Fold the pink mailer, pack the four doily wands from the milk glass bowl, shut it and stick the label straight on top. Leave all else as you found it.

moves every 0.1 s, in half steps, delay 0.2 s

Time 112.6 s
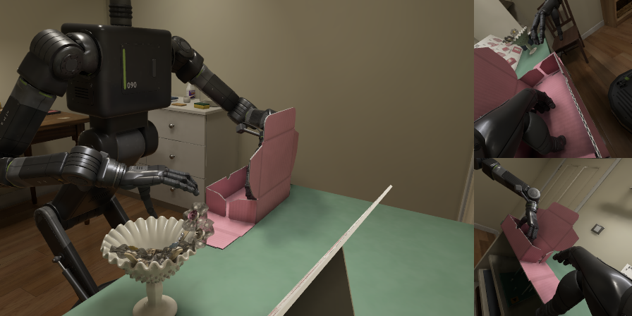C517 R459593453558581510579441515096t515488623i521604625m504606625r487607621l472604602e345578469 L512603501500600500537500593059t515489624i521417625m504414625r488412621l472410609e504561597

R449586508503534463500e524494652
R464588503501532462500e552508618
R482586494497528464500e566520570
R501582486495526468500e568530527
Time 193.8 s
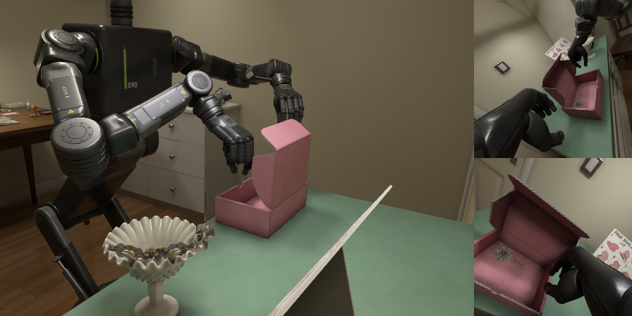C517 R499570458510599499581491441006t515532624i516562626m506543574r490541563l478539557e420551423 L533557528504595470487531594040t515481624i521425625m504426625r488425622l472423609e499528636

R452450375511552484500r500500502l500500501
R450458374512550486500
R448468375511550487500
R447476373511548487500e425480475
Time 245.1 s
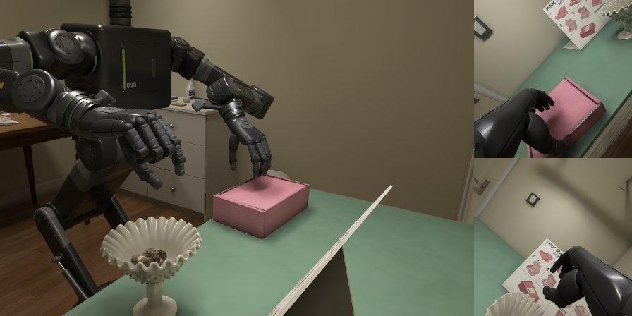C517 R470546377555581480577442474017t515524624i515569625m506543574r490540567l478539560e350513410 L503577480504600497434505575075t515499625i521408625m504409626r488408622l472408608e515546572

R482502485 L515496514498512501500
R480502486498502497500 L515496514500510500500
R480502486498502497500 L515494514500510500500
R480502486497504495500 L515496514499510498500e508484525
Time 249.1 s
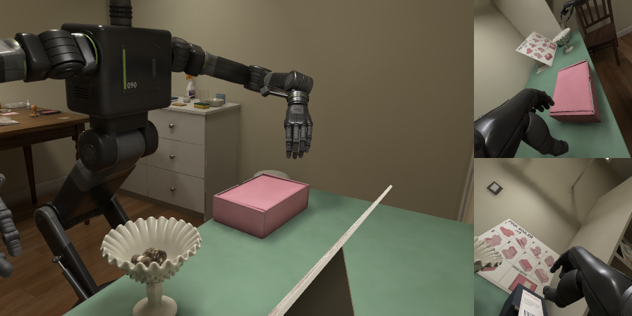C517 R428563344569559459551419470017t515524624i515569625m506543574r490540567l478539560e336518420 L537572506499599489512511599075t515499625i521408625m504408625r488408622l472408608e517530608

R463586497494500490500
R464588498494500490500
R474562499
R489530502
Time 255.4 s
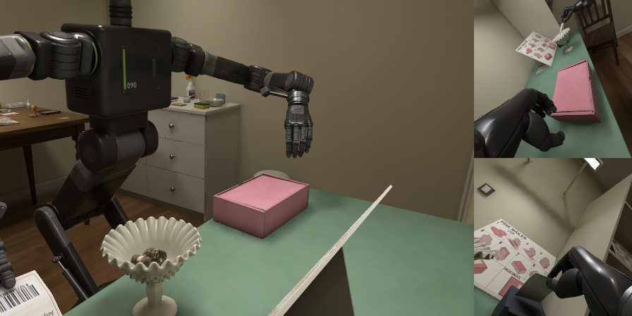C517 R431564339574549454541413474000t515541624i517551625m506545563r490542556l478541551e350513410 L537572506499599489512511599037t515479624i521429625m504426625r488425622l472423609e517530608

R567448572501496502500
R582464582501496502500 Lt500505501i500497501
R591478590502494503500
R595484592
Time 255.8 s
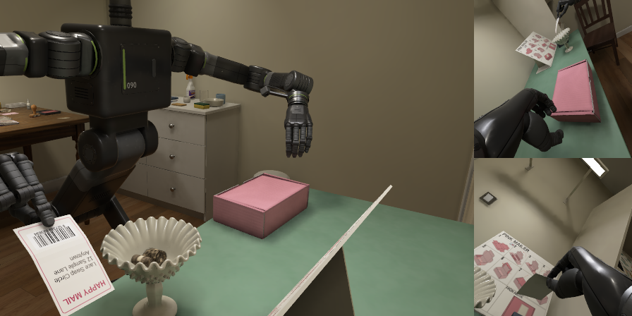C517 R441551351574551456543414474000t514541624i517550625m506545562r490542556l478541551e341509416 L537572506499599489512511599038t515480624i521426625m504426625r488425622l472423609e517530608

R597486596501494502500
R595488597501496502500
R589490601t503515494r500501500
R582494605
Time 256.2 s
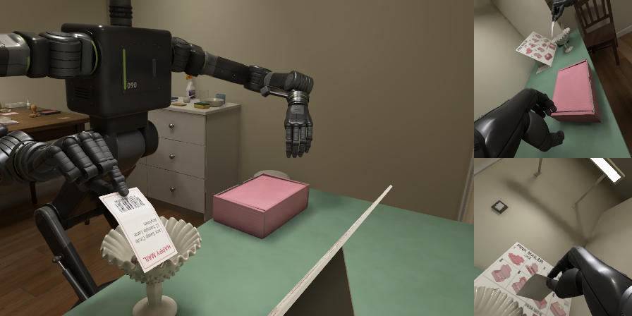C517 R459548368575552459545415475000t514541624i517550625m506545562r490542556l478541551e344510414 L537572506499599489512511599040t515481624i521426626m504426625r488425622l472423609e517530608

R570500612500502500500e561512473
R558504617499504498500e570508472
R548508623498508497500e580516473
R540512628498510497500e594522474
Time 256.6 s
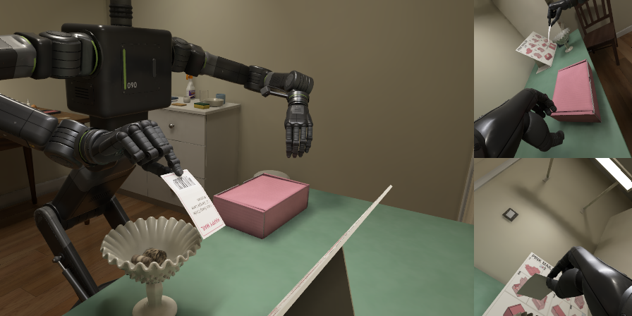C517 R474548388575552459546415474000t515541624i517550625m506545562r490543556l478541551e353512409 L537572506499599489512511599040t515481624i521426626m504426625r488425622l472423609e517530608

R533516632500510496500e606534478
R531516633498510497500
R531516633498512497500
R532516630497512495500 L500498496502504499500
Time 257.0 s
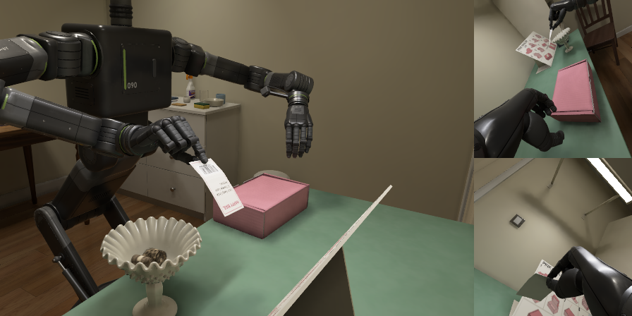C517 R481550412574550454542413472000t515541624i517550625m506545562r490543556l478541551e370516404 L537572506499599489512511599040t515481624i521426626m504426625r488425622l472423609e517530608

R534518627499510494500 L497496476503518498500
R535520617499508494500e627592548 L493496453506532499500
R540522609498508492500e601608563 L492494437508540498500
R541524604498506492500e574622577 L492494432510542497500
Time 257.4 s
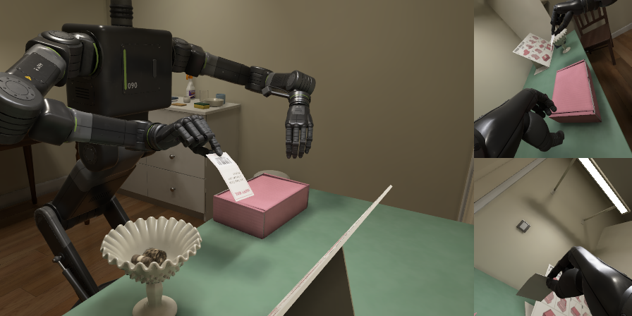C517 R487554436572547449537412471000t515541624i517550625m506545562r490543556l478541551e397528405 L537572504499600491519510598040t515481624i521426626m504426625r488425622l472423609e518530605

R543526595497504490500e552620586 L490494433509542495500
R545526590496502489500e536612590 L490496436507542496500
R545528587496500489500e526604597 L491494442507538496500
R548528588497500488500e521594601 L493496453506532499500
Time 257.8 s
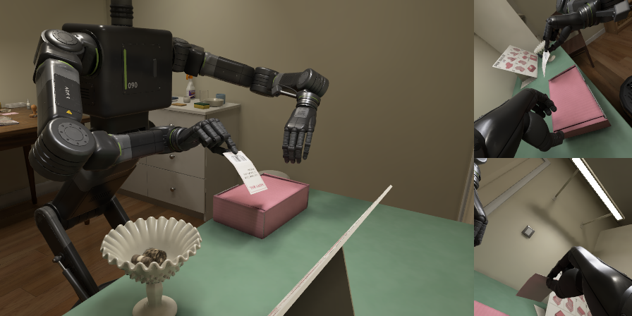C517 R495558453572544446532410470000t515541624i517550625m506545562r490543556l478541551e413550419 L536572493499600496542504591040t515481624i521426626m504426625r488425622l472423609e522530587

R548528588498500489500e529574602 L494494471503518498500
R545526583497500490500e525560599 L497496488502508499500
R528516558e515538568
R511506526498500497500
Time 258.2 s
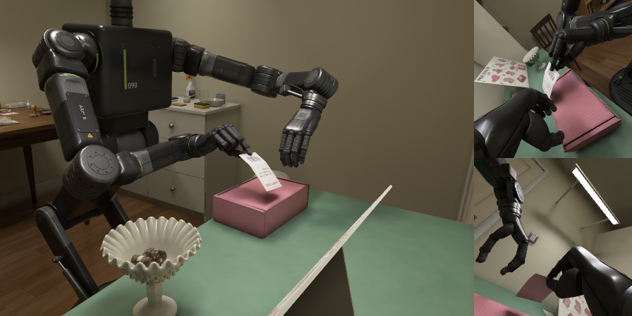C517 R505564472574537444525407472000t515541624i517550625m506545562r490543556l478541551e418568438 L535571483500600500560500580040t515481624i521426626m504426625r488425622l472423609e522528571

R499498503t504515494
hold
L497498499
hold
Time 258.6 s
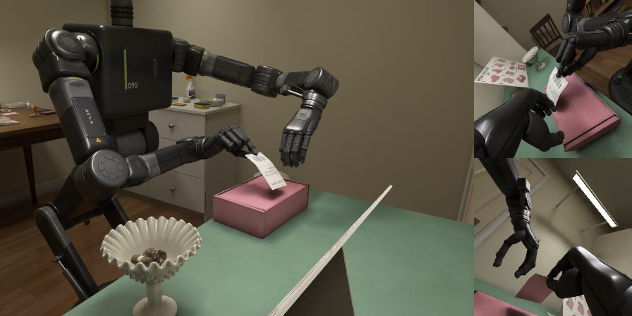C517 R508566477575534443523406473000t515541624i517550625m506545562r490543556l478541551e420573447 L535571483500600500561500579040t515481624i521426626m504426625r488425622l472423609e522528571

hold
R497500499
R496500498
hold
hold
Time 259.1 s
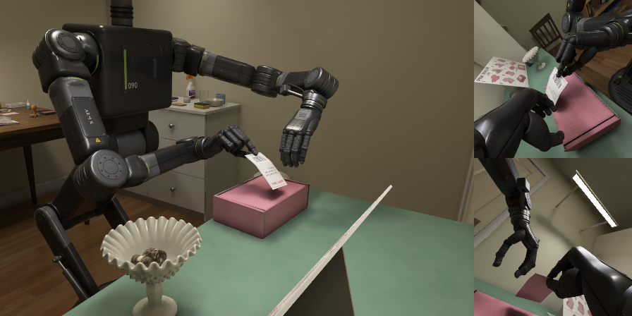C517 R508566477575534443523406473000t515541624i517550625m506545562r490543556l478541551e420573446 L535571483500600500561500580040t515481624i521426626m504426625r488425622l472423609e522528571

hold
R499516498507502496500 L468504466
R499536498513504490500 L438512432
R496548500514504489500 L422518414
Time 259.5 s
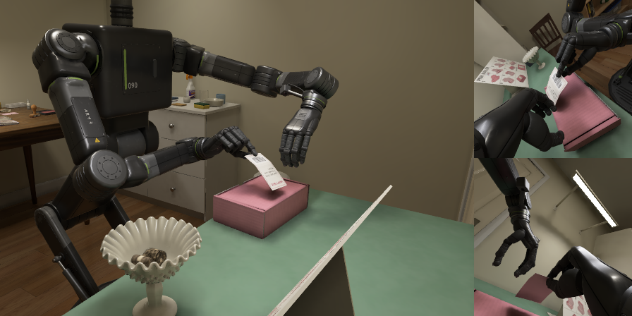C517 R508566477575534443522406473000t515541624i517550625m506545562r490543556l478541551e420573446 L535571483500600500561500580040t515481624i521426626m504426625r488425622l472423609e522528571

R492546502511502491500 L436514429e487504447
R488538507507500496500 L458508453
R486536511503500498500 L477504477
R486532511 L488516496
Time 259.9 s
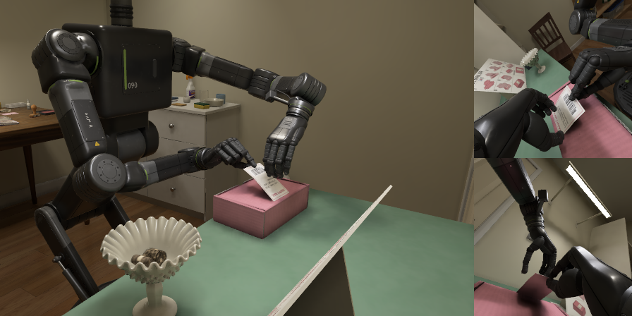C517 R507575477576534445516408465000t515541624i517550625m506545562r490543556l478541551e418576450 L522574469500600501561500579040t515481624i521426626m504426625r488425622l472423609e520530561

R487528510e496506509 L490530503
R491520505e500502504 L491544508
R495512503 L492546507
L494544506
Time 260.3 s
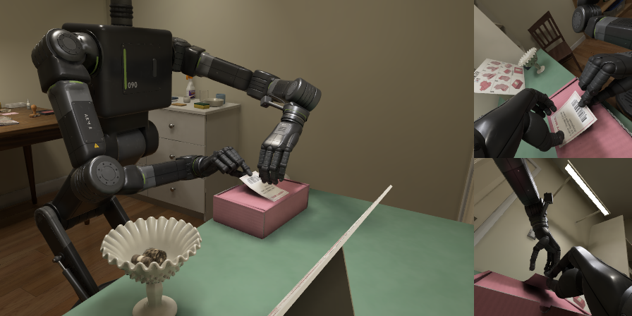C517 R505581479576534445516408464000t515541624i517550625m506545562r490543556l478541551e416578453 L520578468500600500561500580040t515481624i521426626m504426625r488425622l472423609e519531559

L497536502
L497522502
L498510501
hold
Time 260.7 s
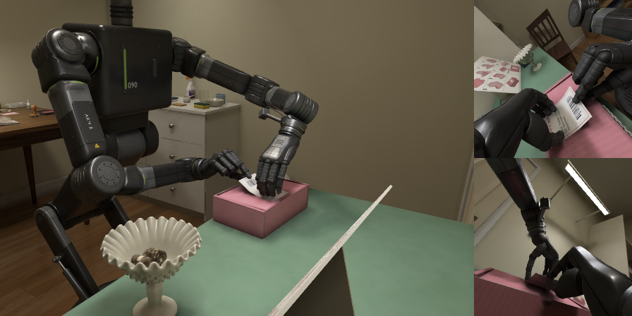C517 R505582479576534445516408464000t515541624i517550625m506545562r490543556l478541551e416578453 L519586468500600500561500580040t515481624i521426625m504426625r488425622l472423609e518536560

hold
hold
Rt503511496i502488495 Li500498500
Rt501504499i501496499
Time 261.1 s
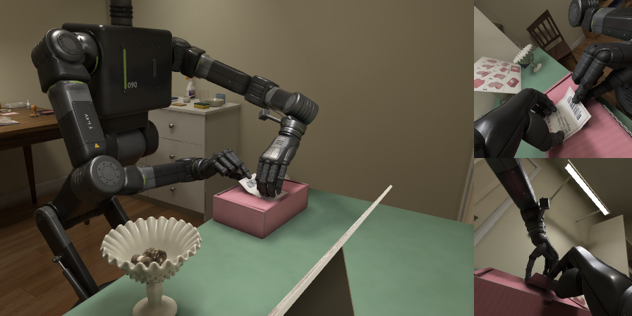C517 R505582479576534445516408464000t515541624i517550625m506545562r490543556l478541551e416578453 L519586468500600499561501579039t515481625i521427625m504426625r488425622l472423609e518536560

Rt500499500i500501500
Rt500499500i500501500 L498506501
Rt500498500i499502500 Li501498501
Rt500499499i499504500
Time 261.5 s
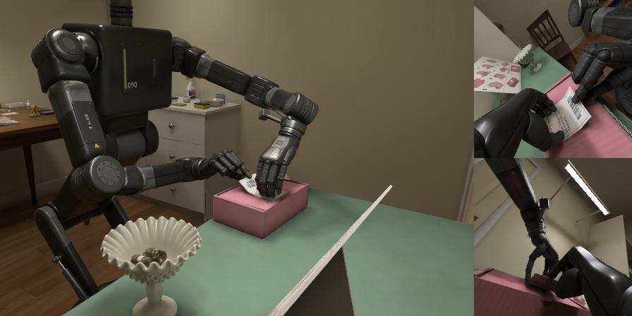C517 R505582479576534445516408464000t515539624i517551625m506545562r490543556l478541551e416578453 L519586468500600499561501579039t515481624i521426625m504426625r488425622l472423609e518536560

Rt501496499i499511500m500499502r500499501l500499501
Rt501494500i498515501m500499506r500500503l500499504 Lt499500500
Rt501494500r500500504l500499503 Li500497500
Rt502495500i499505500m500500505r500499503l501499506
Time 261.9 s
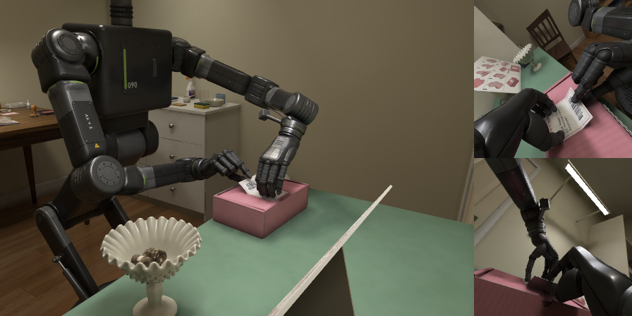C517 R505582479576534445516408464001t514533624i516554626m506545563r490542557l478541552e416578453 L519586468500600500561500580039t516481624i522426625m504426625r488425622l472423609e518536560

Rr500497504l501499504
Rm500500502r500498504l501499504
Rt503500500m500500502r500499505 Li499499501m500499501
Rt503501500i500499500m500500502r500500502
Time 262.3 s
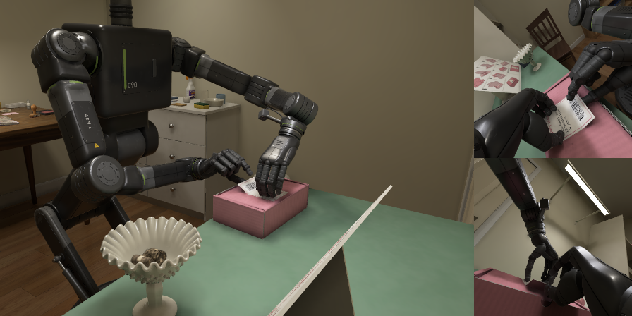C517 R505582479576534445516408464011t514527624i515563626m507544569r490541561l478539557e416578453 L519586468500600500561500580040t515481624i522425625m504426625r488425622l472423609e518536560

Rm500500502r500500502l500500501
Rt503502500m500500502 Li499499500
R494498506t503494500i500507500m500500502
R487498510t503487500i500512500e489510509 Lm500498500
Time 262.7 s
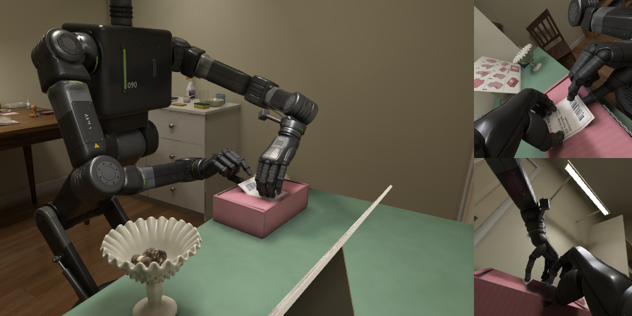C517 R505582479576534445516408464011t514527624i515562626m507544572r490540565l479539559e416578453 L519586468500600500561500579040t515481624i521425626m504426625r488425622l472423609e518536560

R482498516t503486500m500500501e480514514 Lt499499500
R475498520t502487499m500499501e475518517
R471500525t501488499e477516516
R465502528t501488499e474518518 Li500500499
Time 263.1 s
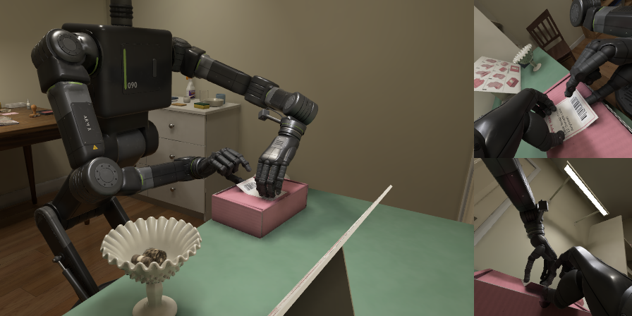C517 R503581480576534444515408464022t517522624i515573626m507544573r490540566l478539560e414579454 L519586468500600500561500579041t516481624i520425626m504425625r488425622l472423609e518536560

R458500528t500489500e463520520 L501498502
R450494521499500503500t499491500e454518513 L501486502i501501500
R439486504498498508500t498493501 L492474507
R430478477496496512500t498504501 L475468517t500501500m500501500
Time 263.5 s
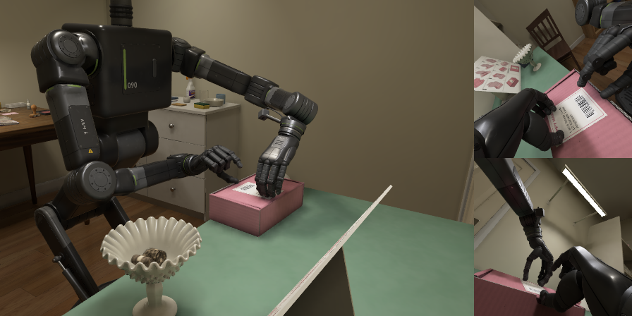C517 R497581485576535445516408464031t518513623i515574626m507543574r490540566l478539560e409582457 L519586468500600500561500580040t515480624i520425625m504424625r488425622l472423609e518536560

R425474449494496518500t498509501 L465480523t501501500
R424472436495496519500t499510501e430472418 L467500522
R425472430495496519500t499506500e431462416 L477520516
R427472429494494520500e428452415 L489530509
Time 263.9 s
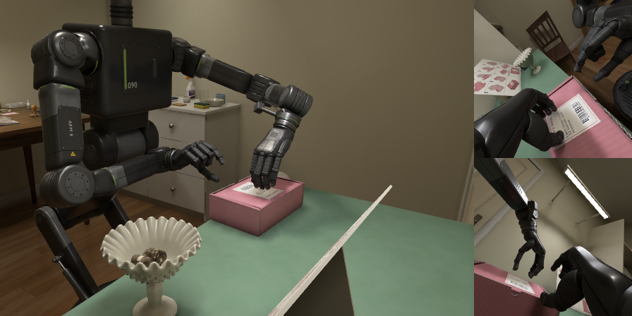C517 R484578480574540446525409467029t516515625i515574626m507543574r490540566l478539560e398582451 L515582471500600500561500580040t515481624i521425626m504425625r488425622l472423609e519535564

R442476442493496516500e438458432 L498528504
R467486468496498509500 L500514500
R488494491 L498494501
L499474503t500499500
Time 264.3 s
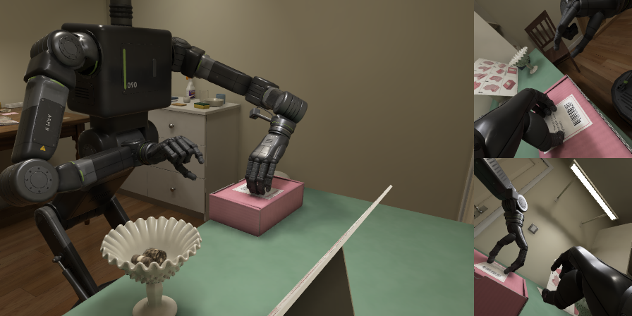C517 R471573468570547447537412471025t515519625i515574626m507543574r490540566l478539560e385574435 L513587473500600500561500580041t515481624i521426626m504426625r488425622l472423609e519537566

L487464513e509480515
L465472528
L457496533
L470514523
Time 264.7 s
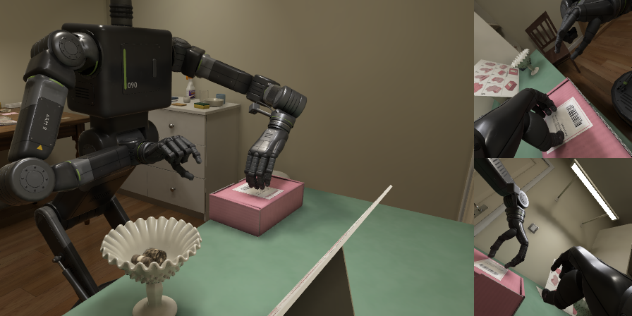C517 R471573467570547447537412471025t515519624i515574626m507543574r490540566l478539560e383573434 L512582474500600500561500580040t515481624i521426626m504426625r488425622l472423609e519536567

L487524510
L497528502
L500524500
R500500500
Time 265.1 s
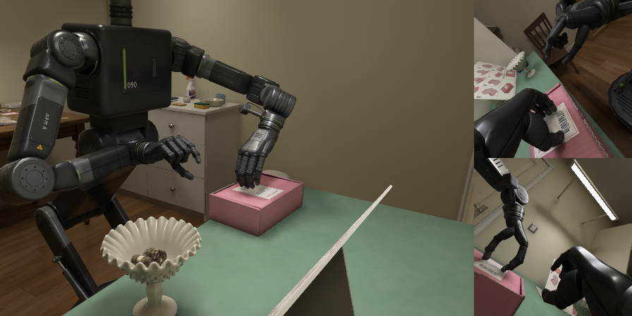C517 R471573467570547446537412471025t515519624i515574626m507543574r490540566l478539560e383573434 L507585478500600500561500580040t515481624i521426626m504426625r488425622l472423609e520537572

hold
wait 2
Lt499499500i499500500
hold
R503498501
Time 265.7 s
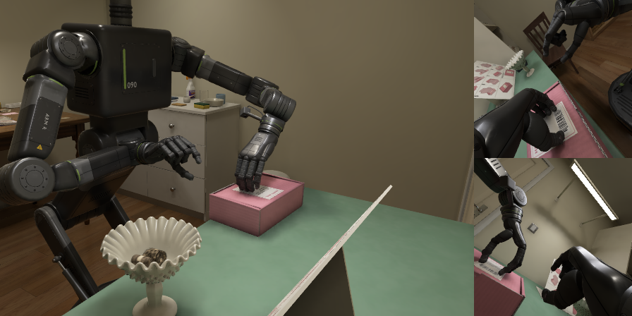C517 R471573467570547446537412471025t515519624i515574626m507543574r490540566l478539560e383573434 L507587478500600500561500580040t515481624i521426626m504426625r488425622l472423609e519538572

hold
Lm500499501
hold
R500500500
Li501500500
L501490502t499505500i501494500m500493501r500495500l500494500
L501464502t499511500i500490500m500486501r500490500l501493500
L505442509500498500500i500491500m500486500
L515436521498494501500t500506500m500495499l501495500
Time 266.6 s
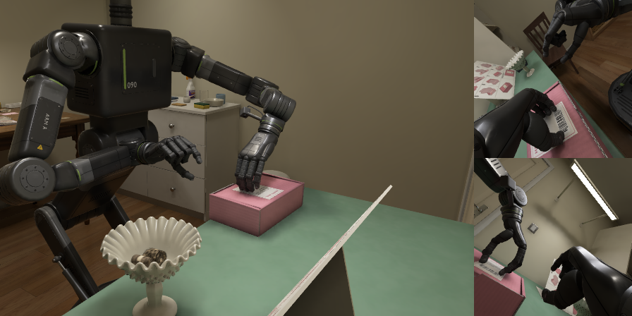C517 R471573467570547446537412471025t515519624i515574626m507543574r490540566l478539560e384573434 L507587478500600500561500580042t515482625i521425626m504425625r488424622l472422610e519538572

L530448542495488503500t501501500m500501499l500496500e511476554
L549460566491484505500e507482582
L562470584491480505500m500502500
L567474593489478504500
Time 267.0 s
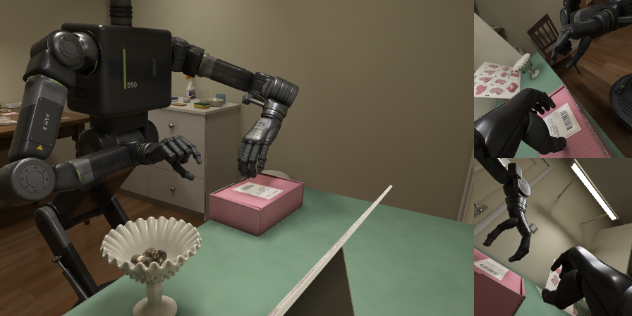C517 R471573467570547446537412471025t515519624i515574626m507543574r490540566l478539560e383573434 L510576481500600499558501582061t514491625i521416626m504414625r488415622l473414610e521533577

L568476594490476506500
L568478594490476506500
L569478591490476506500
L569478591490476506500e473480591
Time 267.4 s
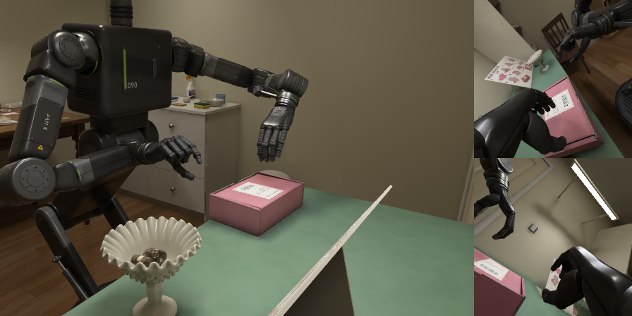C517 R471573467570547446537412471025t515519624i515574626m507543574r490540566l478539560e384573434 L522571498497600491545509589060t515491625i521416626m504416625r488415622l473413609e520532596

L554482575493480504500
L530488542
L507496512
L501500497500500500500
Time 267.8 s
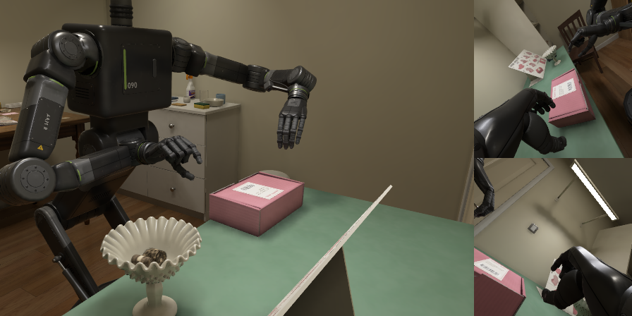C517 R471573467570547446537412471025t515519624i515574626m507543574r490540566l478539560e384573434 L535567514495599484530517594060t515491625i521416626m504416625r488415622l473413609e515528613

hold
hold
hold
hold
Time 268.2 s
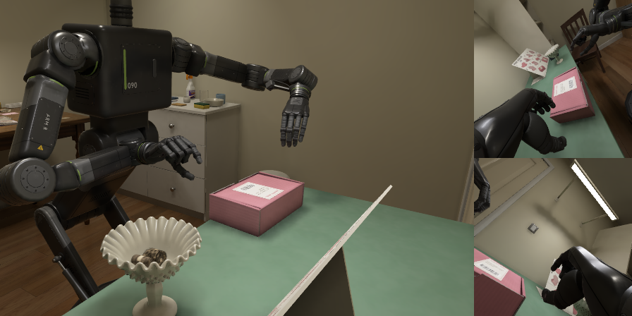C517 R471573467570547446537412471025t515519624i515574626m507543574r490540566l478539560e384573434 L536567516495598483529517594060t515491625i521416626m504416625r488415622l473413609e515528615

L499498498
hold
hold
L499498498
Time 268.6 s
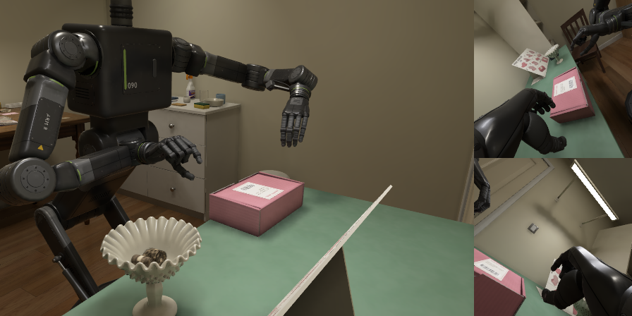C517 R471573467570547446537412471025t515519624i515574626m507543574r490540566l478539560e384574434 L536567516495598484529517594060t515491625i521416626m504416625r488415622l473413609e515528614

hold
hold
hold
hold
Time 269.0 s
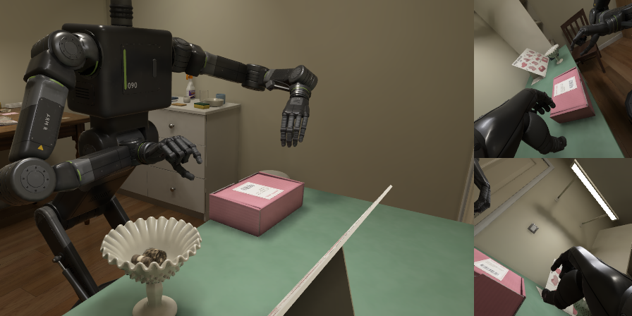C517 R471573467570547446537412471025t515519624i515574626m507543574r490540566l478539560e384574434 L536567516495599484529517594060t515491625i521416626m504416625r488415622l473413609e515528614

done
